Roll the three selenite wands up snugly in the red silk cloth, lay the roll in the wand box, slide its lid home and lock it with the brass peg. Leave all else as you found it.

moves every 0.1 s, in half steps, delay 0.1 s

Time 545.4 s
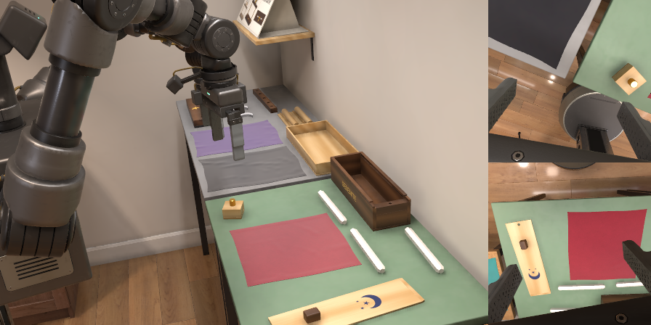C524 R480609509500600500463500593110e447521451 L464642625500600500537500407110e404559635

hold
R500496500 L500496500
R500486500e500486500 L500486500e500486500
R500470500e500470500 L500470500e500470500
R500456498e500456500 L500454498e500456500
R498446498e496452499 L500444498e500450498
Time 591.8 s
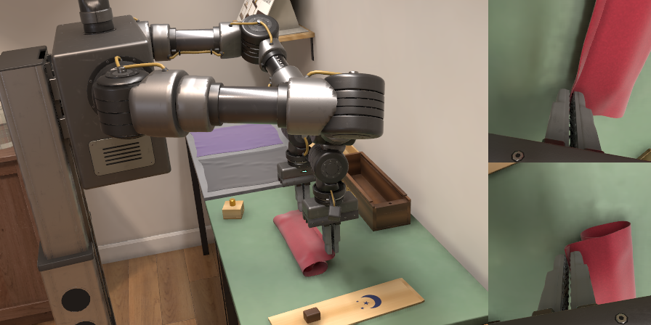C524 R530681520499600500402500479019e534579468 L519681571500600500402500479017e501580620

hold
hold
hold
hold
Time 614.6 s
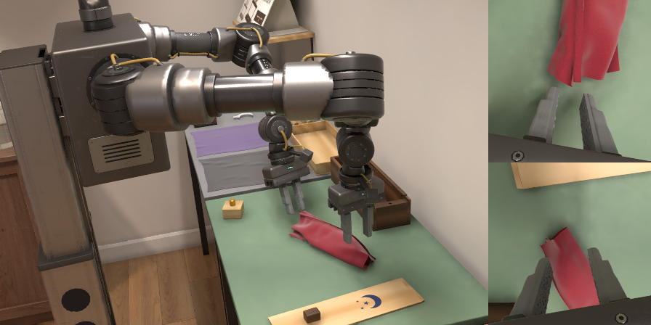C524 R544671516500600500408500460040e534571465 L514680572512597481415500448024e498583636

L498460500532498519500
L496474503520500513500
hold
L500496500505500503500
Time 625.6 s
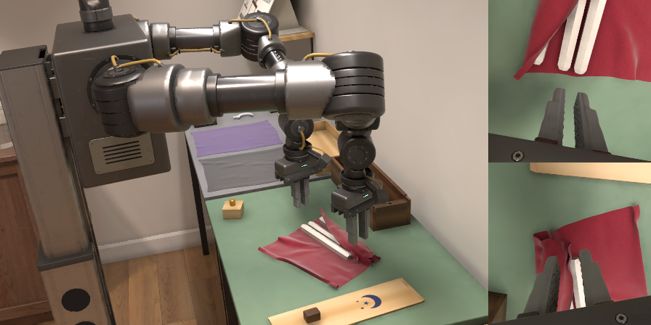C524 R544674518500600500419500441023e535571468 L518675568500600500413500450011e501578619

hold
L500500500
R500502500500502500493 L500502500500502500503
R498512502500508500500 L500510502
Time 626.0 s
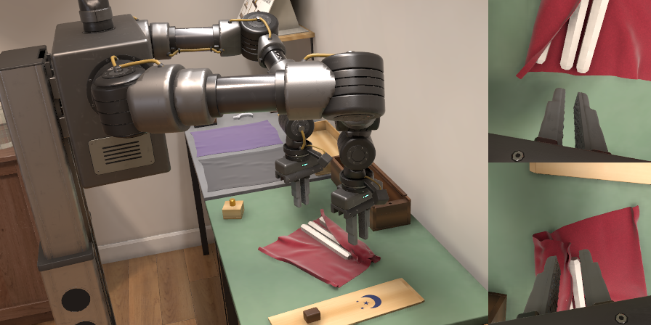C524 R544674518500600500419500441023e535571468 L518675568500600500413500450011e501578619

R499526506500516500500 L498520502
R498542511500518500500 L497538505500500500496
R498548511500518500500 L497550507
R497548507500514500500 L497552507
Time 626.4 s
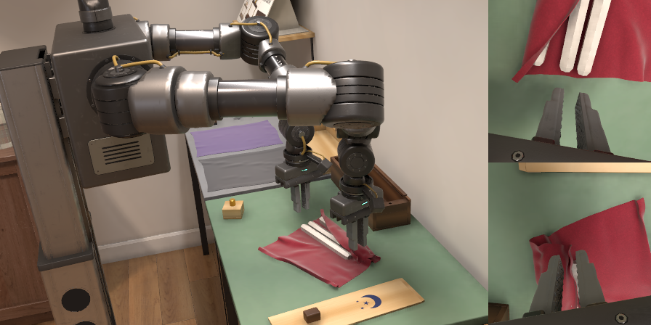C524 R544681520500600500413500450016e535577470 L518682568500600500413500451010e501583619

R499542504 L497542505
R500534502 L498532500
R500528500 L498522500
R500518498 L500512500
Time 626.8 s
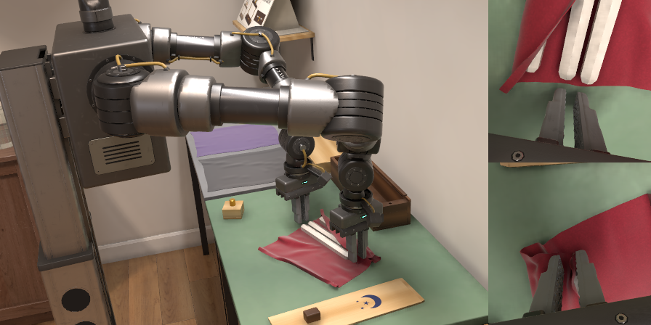C524 R544688520500600500412500453016e535583472 L517689569500600500413500451010e500588618

hold
L500500500
R500498500500500500495
hold
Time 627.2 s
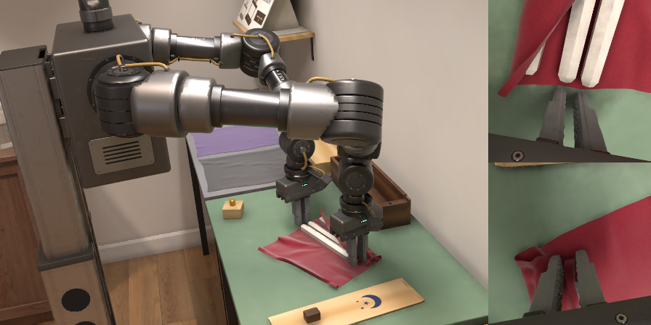C524 R544689520499600500412500453016e535583472 L517689569500600500413500451010e500589618

hold
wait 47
R500500500500500500497
R500500500500500500497
R500500500500500500497
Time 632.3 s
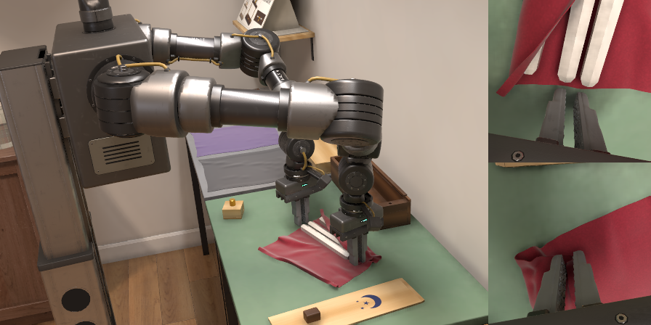C524 R544689520499600500412500453007e535583472 L517689569500600500413500451010e500589618

R498500500500500500497
hold
R500500500500500500505
hold
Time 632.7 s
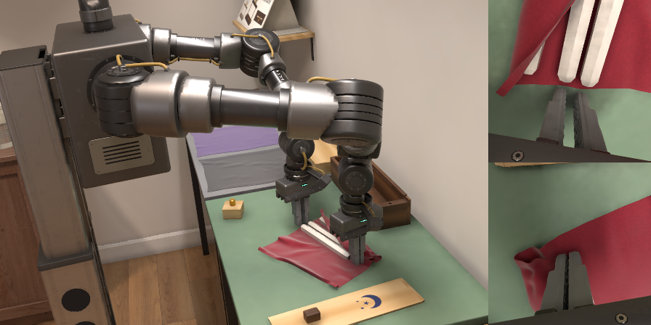C524 R543689520499600500412500453002e535583472 L517689569500600500413500451010e500589618

hold
R498500500500500500495
hold
hold
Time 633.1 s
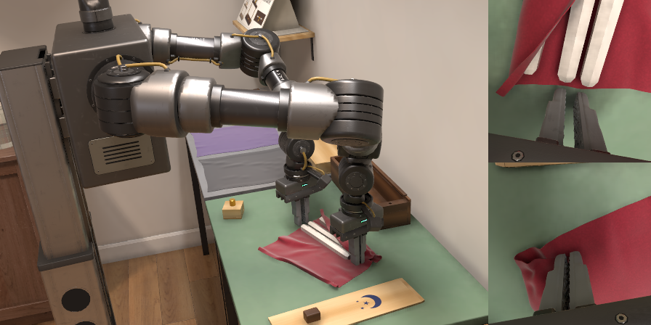C524 R544689520499600500412500453002e535583472 L517689569500600500413500451010e500589618

hold
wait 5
R500492500 L503500495
R500484498 L506500489
R500472498 L509500482
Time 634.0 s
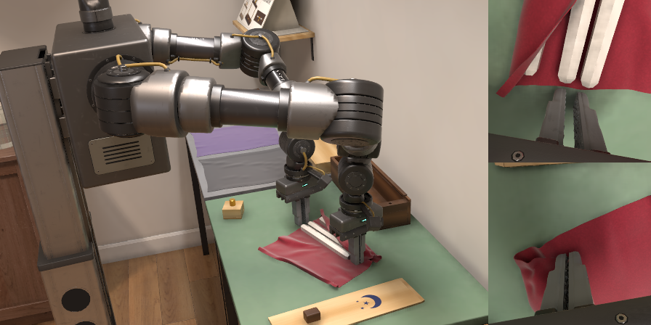C524 R544688520500600500412500453002e535582471 L518689568500600500413500451010e500589617

R497466494 L509500480e502494475
R497468496 L511500480
R497476496 L511498482
R498488498 L509500482
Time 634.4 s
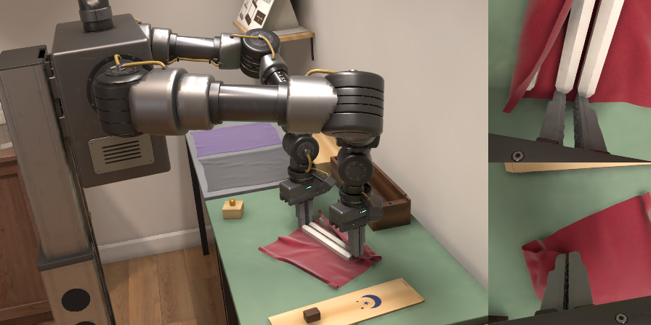C524 R543682519500600500412500453002e535579469 L520689564500600500413500451010e501588613

L506500489
L495500509
L485500531500500498513
L484500549
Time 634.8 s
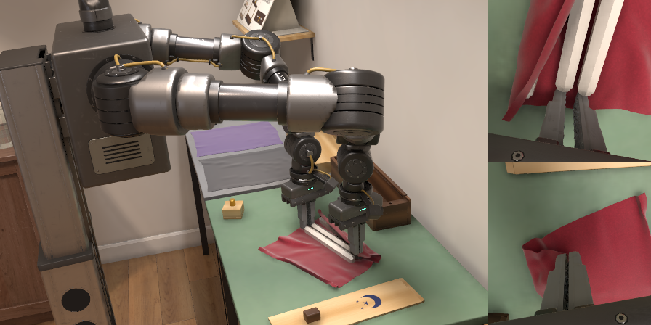C524 R543682519499600500412500453002e535578469 L519689565500600500413500451010e501588614

L493500554500502500500
L515498554500504500500
L535500549500506500500
L548500543500506500500
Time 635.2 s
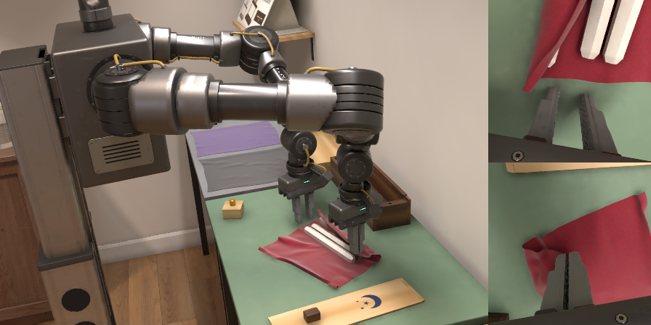C524 R543682519499600500412500453002e535578469 L521689575501600500412500453023e500587623

L547500535500506502500
L539498516
L532500497
R500500500 L523500480
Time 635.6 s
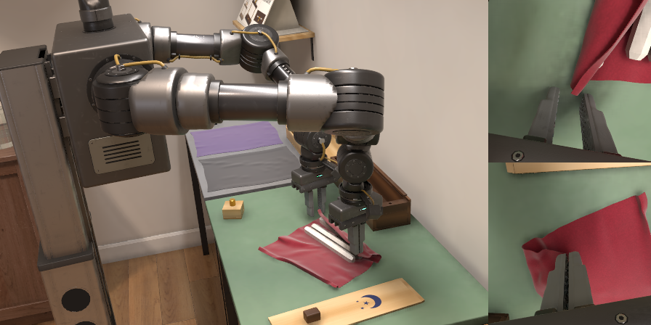C524 R543682519499600500412500453002e535578469 L529689579500600500411499455023e500587622

L514500475
L510500476
L511500480e502496473
L509500480
